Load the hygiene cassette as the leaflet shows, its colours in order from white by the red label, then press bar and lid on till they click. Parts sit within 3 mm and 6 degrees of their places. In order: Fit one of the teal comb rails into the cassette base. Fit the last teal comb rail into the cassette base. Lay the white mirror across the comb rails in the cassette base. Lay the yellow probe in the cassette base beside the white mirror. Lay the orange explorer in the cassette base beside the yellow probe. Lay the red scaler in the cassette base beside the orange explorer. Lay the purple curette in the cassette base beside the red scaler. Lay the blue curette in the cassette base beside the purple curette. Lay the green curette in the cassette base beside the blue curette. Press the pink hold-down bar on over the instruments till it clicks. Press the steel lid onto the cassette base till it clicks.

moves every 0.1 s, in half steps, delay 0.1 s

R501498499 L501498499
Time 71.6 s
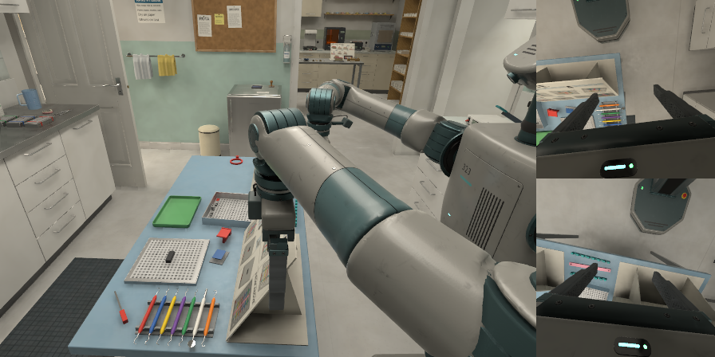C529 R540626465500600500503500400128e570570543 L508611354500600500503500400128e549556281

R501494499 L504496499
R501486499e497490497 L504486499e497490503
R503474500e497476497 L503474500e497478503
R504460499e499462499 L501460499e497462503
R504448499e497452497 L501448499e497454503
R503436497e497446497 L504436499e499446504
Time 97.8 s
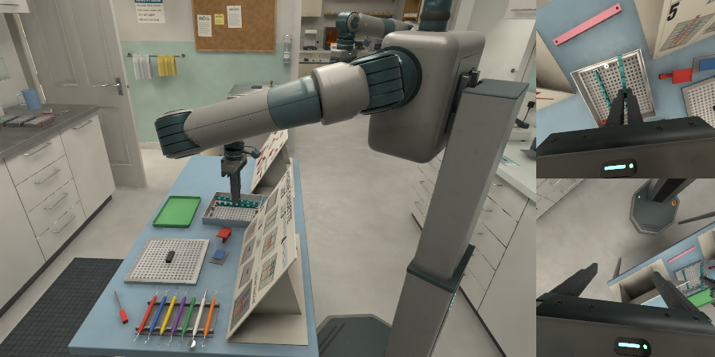C529 R576578574500600500434500425128e651522610 L473660495500600500479500402007e456567415

L486534494
L496528496
L500518497
L501510499
hold
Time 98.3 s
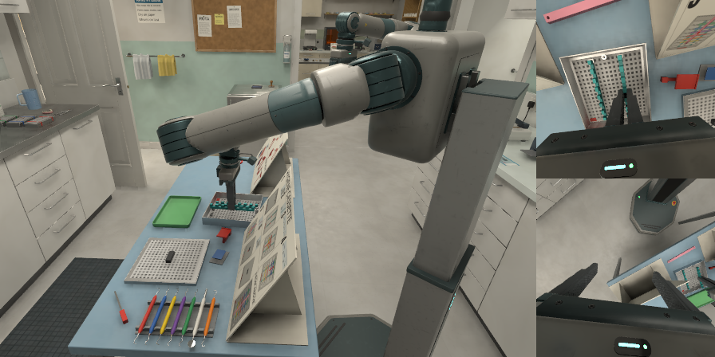C529 R576578574500600500434500425128e651522610 L470666495500600500488500401007e456570415

hold
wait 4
L503498500
hold
hold
hold
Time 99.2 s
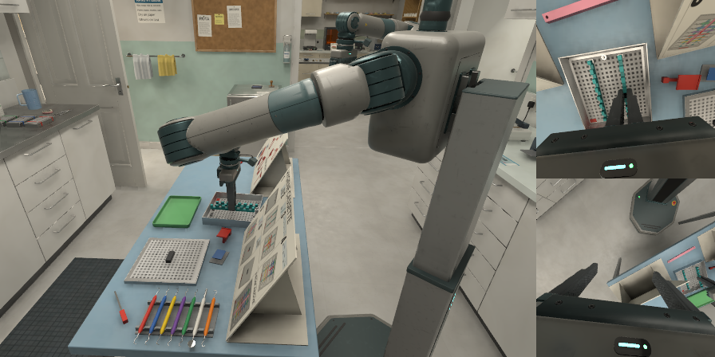C529 R576578574500600500434500425128e651522610 L470667495500600500488500401007e457570415

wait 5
L500508503501502507500
L499518504501504513500
L500524506500506511500
L500522503
L499516499
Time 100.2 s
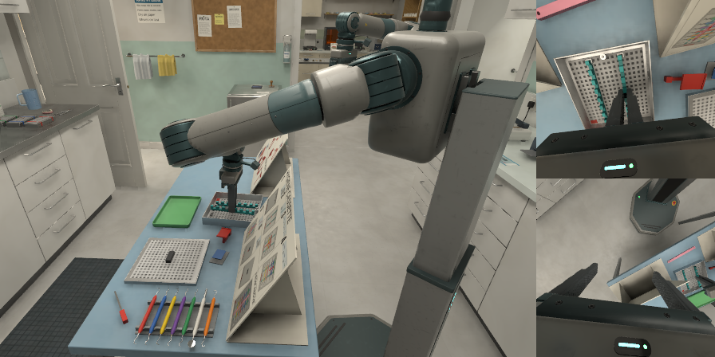C529 R576578574500600500434500425128e651522610 L470670496495600500485500401007e457572418

L500508494501500501500
L501504493
L503502492
L504506493500500500500
L507506496499502496500
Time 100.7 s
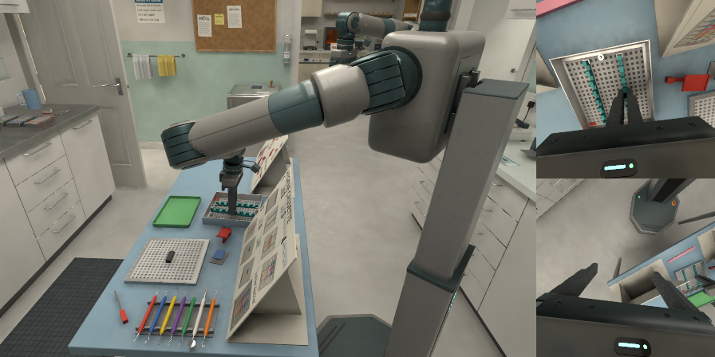C529 R576578574500600500434500425128e651522610 L470672495494600501486500401007e458573417

L507506496499502493500
L504504496499500493500
L504504496
L503502494499498496500
L504502493500496497500
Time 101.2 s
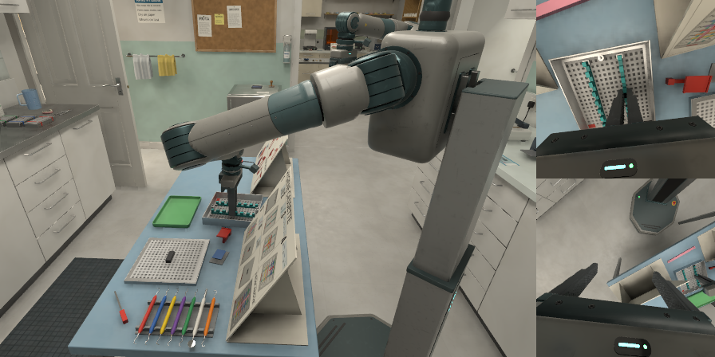C529 R575578574500600500434500425128e651522610 L471673495498600501486500401007e458573417

L504502493499494496500
L504502493499494496500
L504504493
L503508494
L503510494
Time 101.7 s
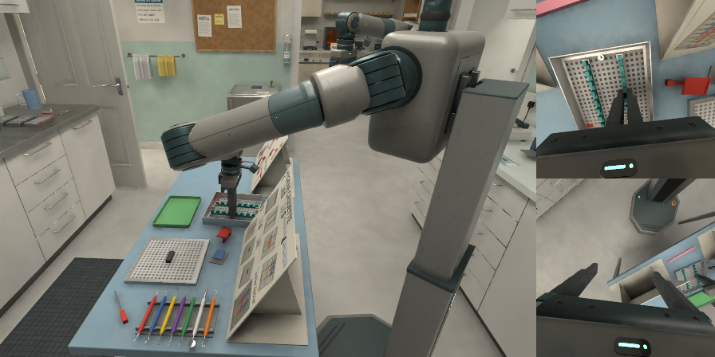C529 R575578574500600500434500425128e651522610 L471673494499600500489500401007e458574416

L501508496
hold
hold
hold
L503500497500500500513
hold
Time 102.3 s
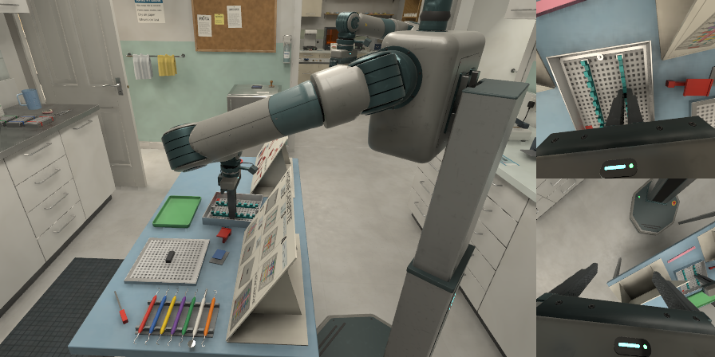C529 R576578574500600500434500425128e651522610 L471674494500600500489500401007e458574416

hold
hold
hold
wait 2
L500476497
L500452494
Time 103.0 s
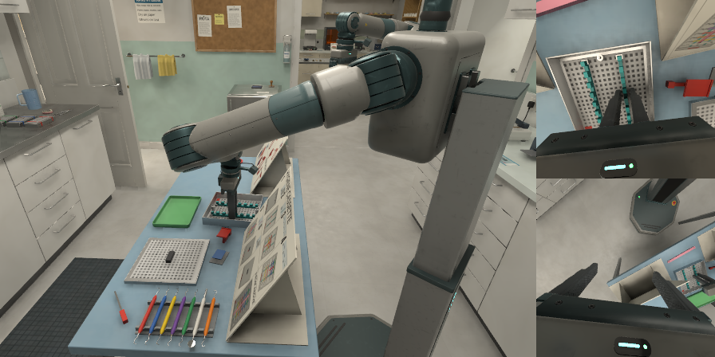C529 R576578574500600500434500425128e651522610 L471674494500600500489500401020e458574416

L500428483500494500500
L500420466500486500494
L497426438500474500500e488456438
L494442412499464499500e494460415
L491462393499456499500e501466397
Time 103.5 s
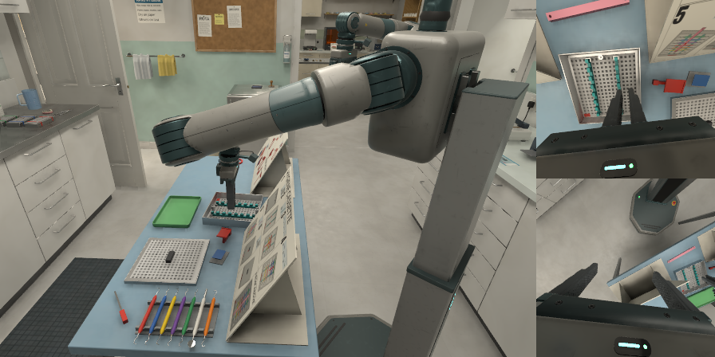C529 R576578574500600500434500425128e651522610 L470659486499600500501500400014e456566406

L491476384499452499500
L492488380500452500500
L492492380500452500500
L492496380500452500500
L492498380499452499500
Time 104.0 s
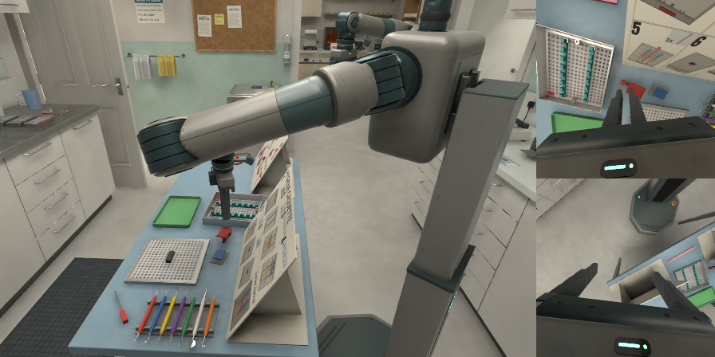C529 R575578574500600500434500425128e651522610 L468656464499600500532501405014e458562386

L491498381499452499500
L490498380500452500500
L491498381500454500500
L492500380500454500500
L492498380500452500500
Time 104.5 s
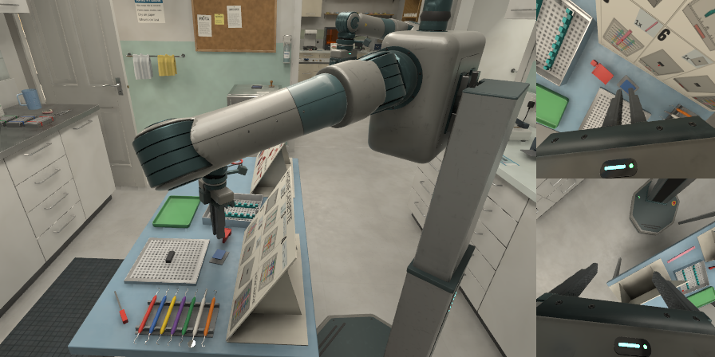C529 R575578574500600500434500425128e651522610 L466656436500600500565500424014e469554358

L492498380500452500500
L492498380500452500500
L492498380499452499500
L491498381499452499500
L491498381500452500500
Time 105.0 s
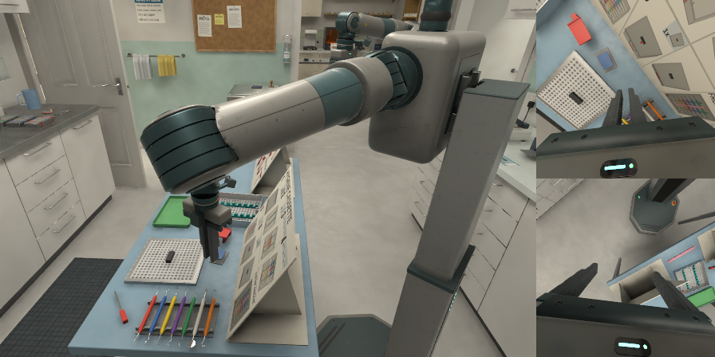C529 R575578574500600500434500425128e651522610 L464656411500600500587500452014e481543341

L492502383500452500500
L494504381499454501500
L492508383499454501500e549462456
L492514388500456500500e545470463
L493526405500462500500
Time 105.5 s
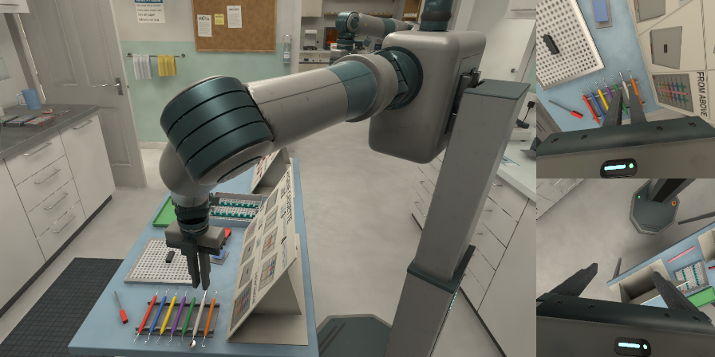C529 R575578574500600500434500425128e651523610 L462658387500600500599500484014e493534330

L497538426500472500500
L498536456
L499528479
L501518493
hold
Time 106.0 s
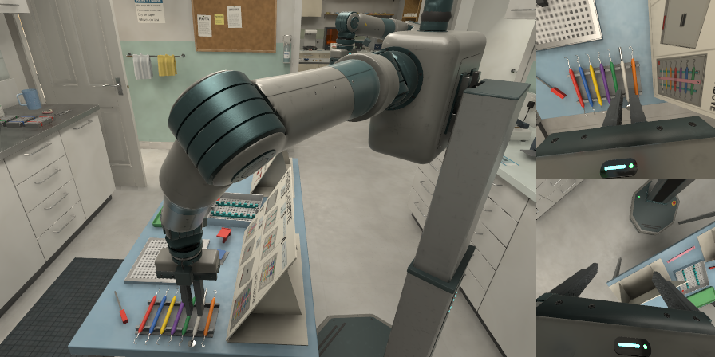C529 R575578574500600500434500425128e651523610 L461664377500600500600500496014e494533330

hold
L503500500
hold
hold
hold
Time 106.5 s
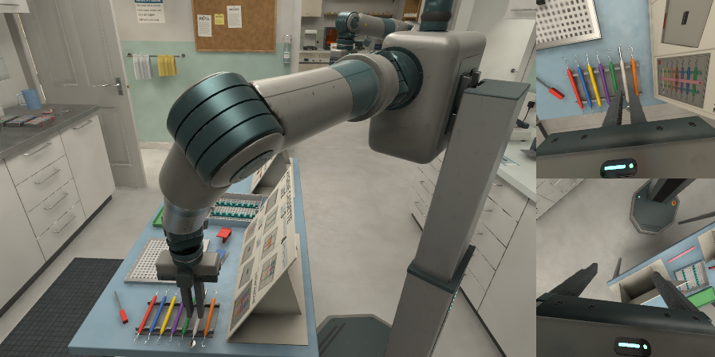C529 R575578574500600500434500425128e651523610 L462666377500600500600500496014e493534330

hold
hold
L503496500
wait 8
L504514501
L506530500500498500500
L506538500
L504534499
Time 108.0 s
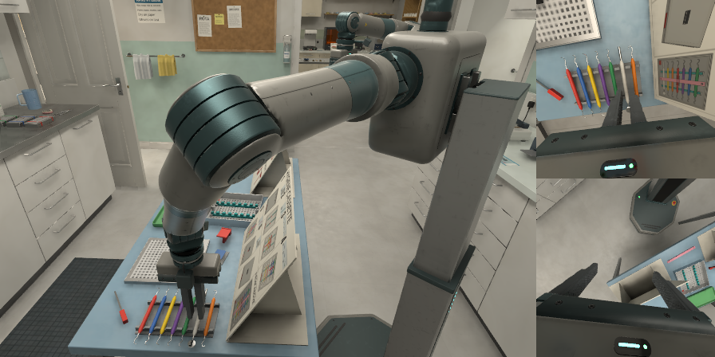C529 R575578574500600500434500425128e651523610 L462668377500600500600500497014e491536332

L503522500
L503514500
hold
hold
hold
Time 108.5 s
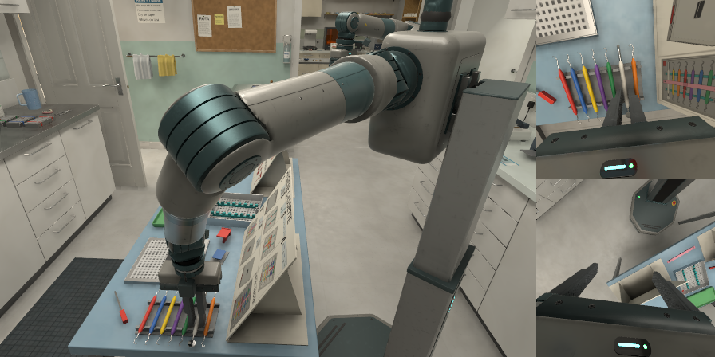C529 R575578574500600500434500425128e651523610 L462673377500600500600500497014e489538333

L503498500500500500486
hold
hold
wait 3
L501474499
L501450504
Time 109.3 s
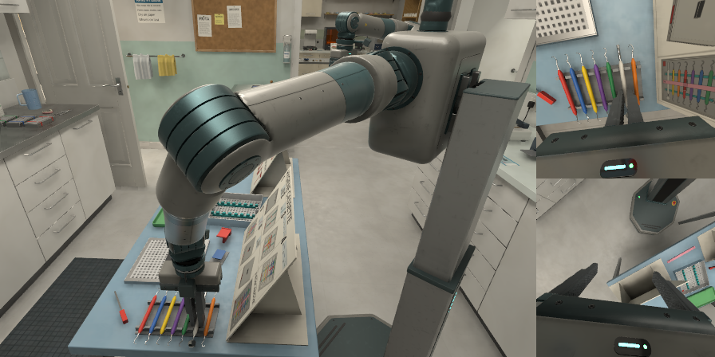C529 R575578574500600500434500425128e651523610 L462673377501600500600499497008e490537333

L500424525
L499414552
L496420586
L493436612500502500500
L491454629
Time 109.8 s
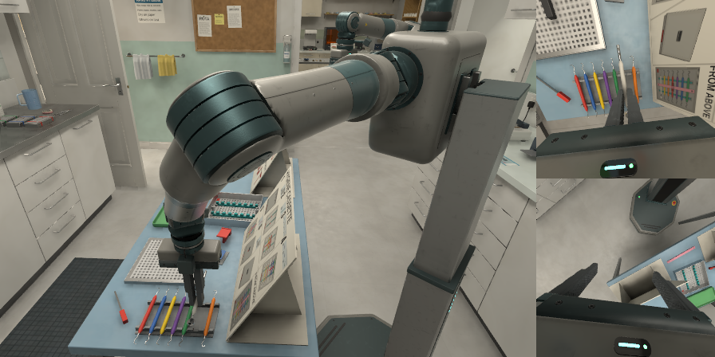C529 R576578573500600500434500425128e651523610 L462659384500600500600500497008e493534330

L489468636500504500500
L491474640
L491480640
L492482641501504501500
L492484641e427550599
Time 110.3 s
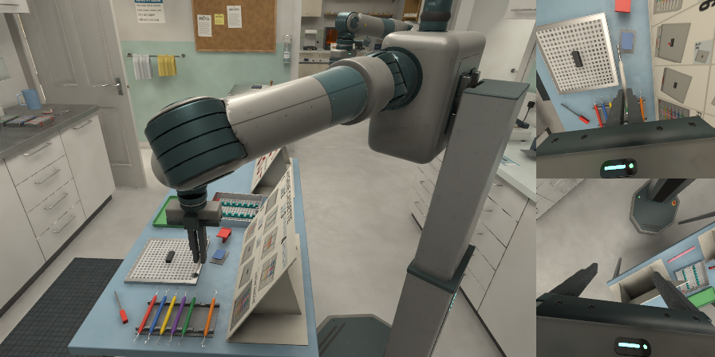C529 R575578574500600500434500425128e651523610 L459652412500600500600500495008e481543341

L492484641e430546605
L489484641500504500500e431542615
L489486641e435536619
L492488641e441534625
L492490641501502501500e448534629
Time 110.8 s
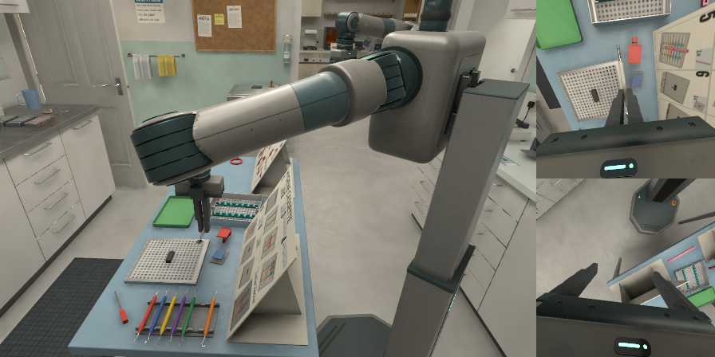C529 R575578574500600500434500425128e651522610 L456649445501600500600499492008e464554368

L495496641500504503500
L495504641
L498510641501504501500
L501520639
L502526634501504501500
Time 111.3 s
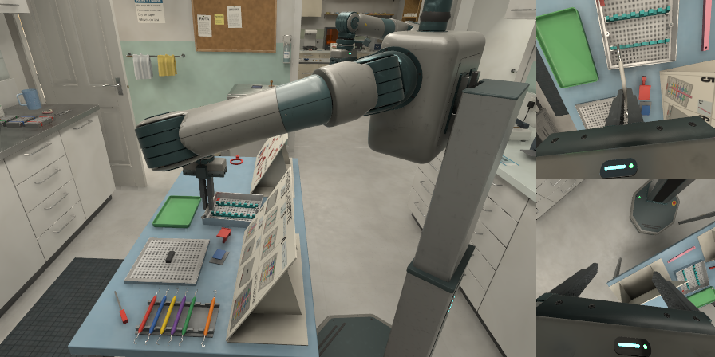C529 R575578574500600500434500425128e651522610 L454650475500600500600500490008e456561395

L503538624
L503548610
L503560585
L503564557
L502554527
